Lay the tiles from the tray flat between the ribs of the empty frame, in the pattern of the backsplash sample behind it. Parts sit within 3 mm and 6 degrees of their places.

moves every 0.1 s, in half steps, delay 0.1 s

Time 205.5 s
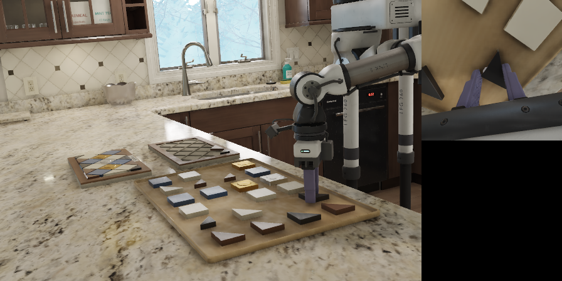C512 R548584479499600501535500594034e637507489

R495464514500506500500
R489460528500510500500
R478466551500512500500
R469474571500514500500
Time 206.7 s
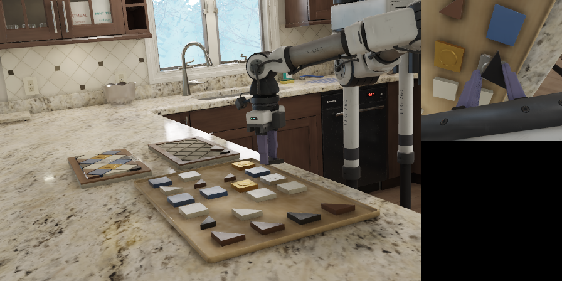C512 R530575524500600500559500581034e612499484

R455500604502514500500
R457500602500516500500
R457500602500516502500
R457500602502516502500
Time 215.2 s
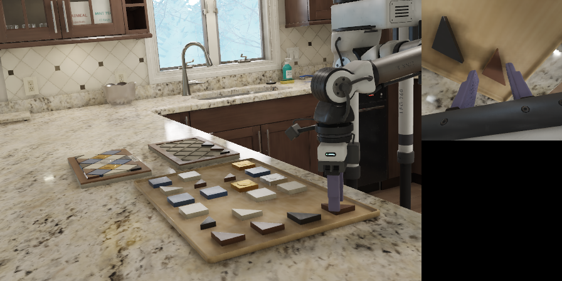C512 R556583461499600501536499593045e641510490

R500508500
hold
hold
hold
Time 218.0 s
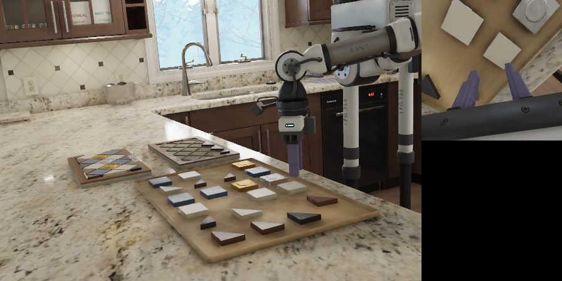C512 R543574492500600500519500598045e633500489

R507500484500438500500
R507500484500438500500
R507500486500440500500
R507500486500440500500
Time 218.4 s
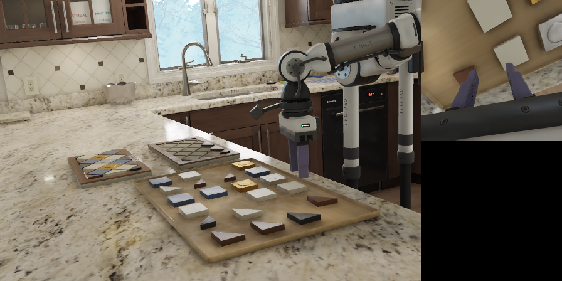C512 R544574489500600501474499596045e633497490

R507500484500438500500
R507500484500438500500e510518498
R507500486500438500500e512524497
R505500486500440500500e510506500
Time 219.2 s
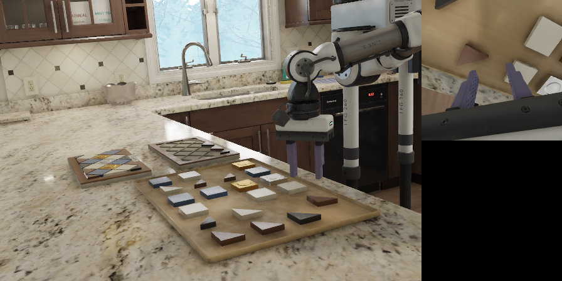C512 R547574483500600501410499544045e635497491

R507500486500440500500e508520496
R507500484500438500500e510522496
R505500484500438500500e506504500
R507500484500440500500
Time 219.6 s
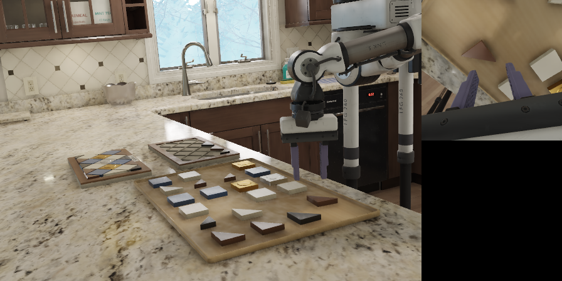C512 R548574479499600501400499495045e637498491

R507500486500440500500
R507500486500438500500
R507500486500438500500
R507502484500438500500e504508500
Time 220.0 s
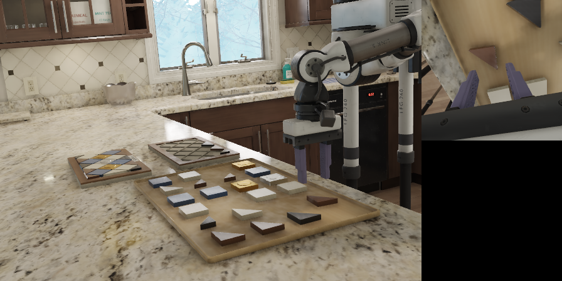C512 R550574476499600501412500452045e637495493

R507504484500440500500e506528494
R505510486500440500500e506518496
R504514490500440500500e498504498
R504514494500450500500
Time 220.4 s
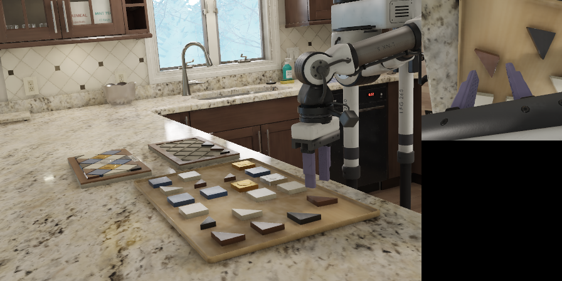C512 R551576474499600501442500419045e638498492

R502512496500462500500
R500508496500480500500
hold
R500500500500500500500
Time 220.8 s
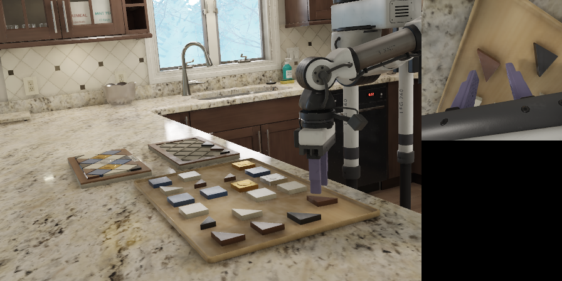C512 R551578473499600501457500410045e638498492

hold
R500502500
R502512500500502498500
R504522500500504498500
R502524500
R500522500
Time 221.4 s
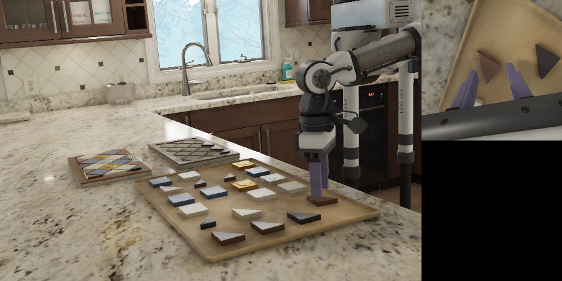C512 R552581473500600501455501411045e638500491

R500518500
R500514500
R500510500
R500508500
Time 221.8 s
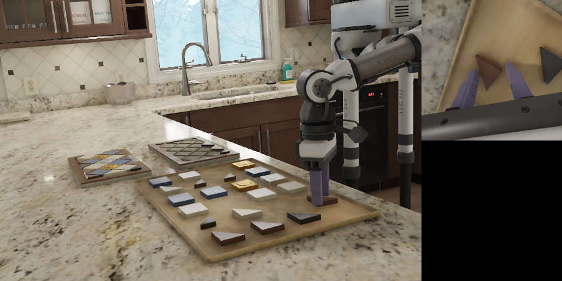C512 R552584473500600501455500411045e637501490

hold
hold
R500500500500500500484
hold
hold
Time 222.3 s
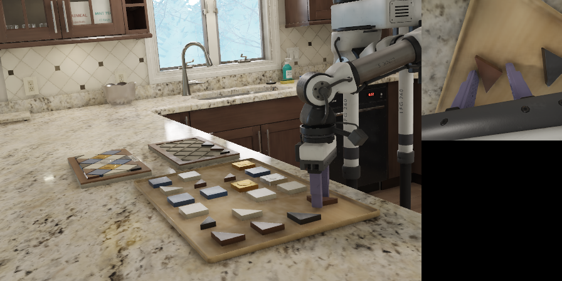C512 R552585473500600501455501411045e637502490

hold
hold
hold
hold
R500500500500500500494
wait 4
R500502500
hold
hold
R502490500
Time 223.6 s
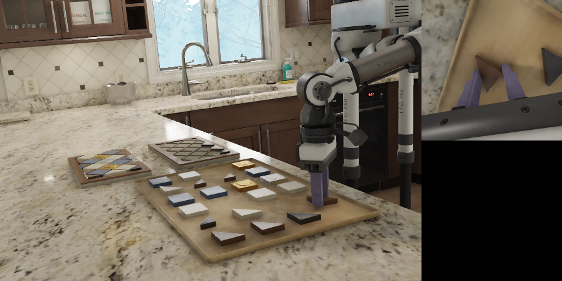C512 R552585473500600501455501411034e637502490

R500476502500504500500
R494464510500520500500
R485460521500538500500
R474466537500552500500
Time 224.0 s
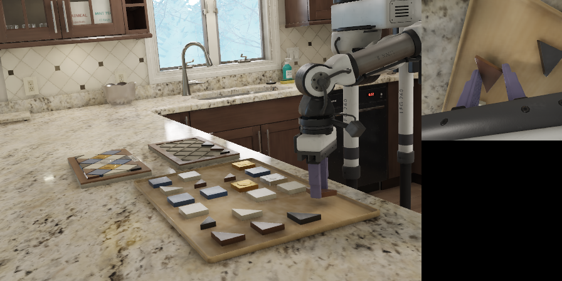C512 R551580474500600501447500415034e637500491

R464474550500560500500
R455484562500564502500
R449492572500564502500
R449498574500564500500e455512480
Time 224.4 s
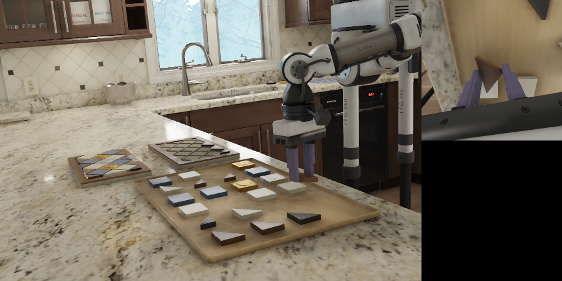C512 R542575488499600500413500451034e631498489

R449498574500564500500
R449500576500564500500
R447500576500564502500
R447500576500562502500
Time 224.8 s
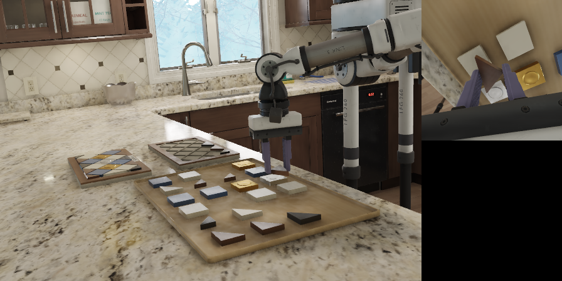C512 R531575503499600500400499497034e618500485

R449500574500562502500
R449500574500564500500
R449500574500564500500
R449500576500562500500
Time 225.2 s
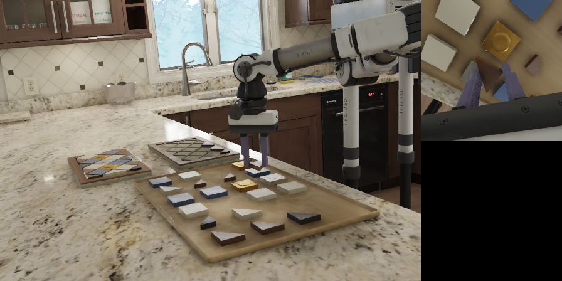C512 R520575519499600500409499542034e602501483

R449500576500562502500
R449500574500564502500e414518506
R449500574500564500500
R447500576498564500500
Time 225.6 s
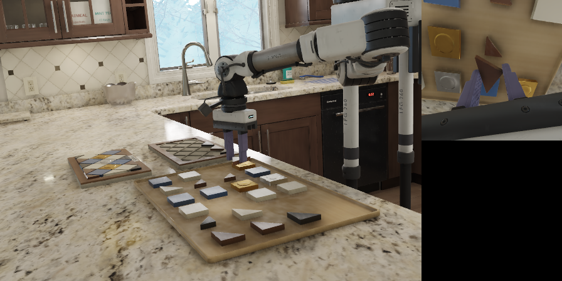C512 R509575535499600501438499579034e584504484

R447498576498562502500
R449500576500562502500
R449500574500564502500
R449500574498564500500
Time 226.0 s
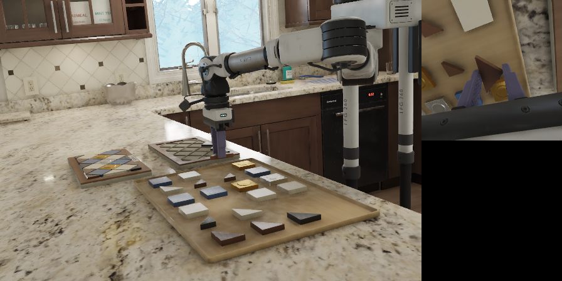C512 R498575551498600500480499598034e565506490

R449500574498562500500
R449500576500562500500
R451500574500564502500
R451500574498564502500
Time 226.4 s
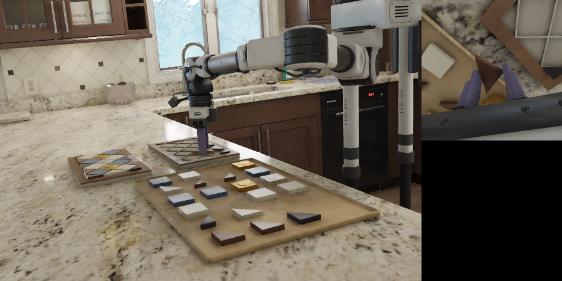C512 R487575567498600500527500596034e548508499

R449502574498564500500
R449504576498564500500
R449506574500564500500e439520559
R455510566500564502500e447524556
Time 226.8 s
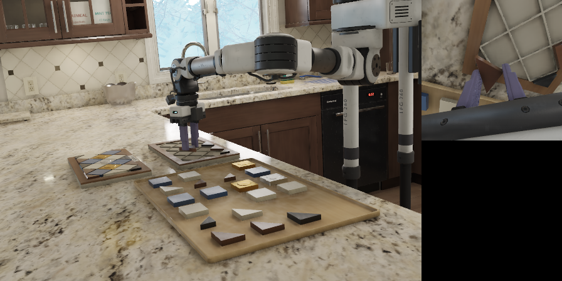C512 R478575581498600500563501578034e537510509

R461516556498562502500
R472518539498552502500
R483516525500538500500
R493508512500520500500
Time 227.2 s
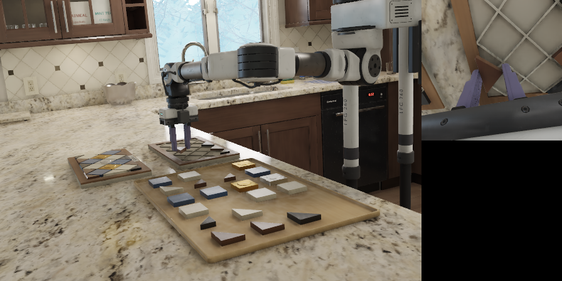C512 R470579592497600500590502543034e527515520

R498502502
hold
R500500500500500500500
hold
R502508500
R502514500
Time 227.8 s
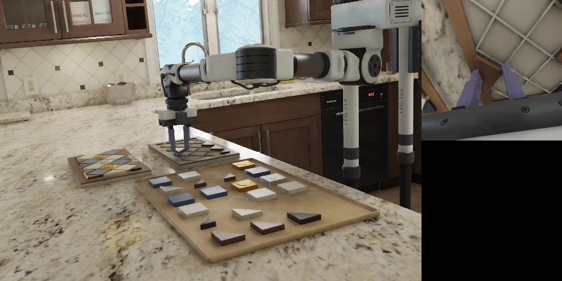C512 R470579592497600500591502541034e527515520

R502516500
R500514500
R500510500
R500506500
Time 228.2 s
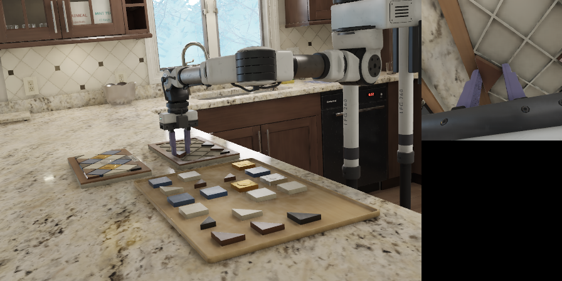C512 R470582592497600500591502541034e527516520

hold
hold
hold
R500500500500500500510
R500500500500500500506
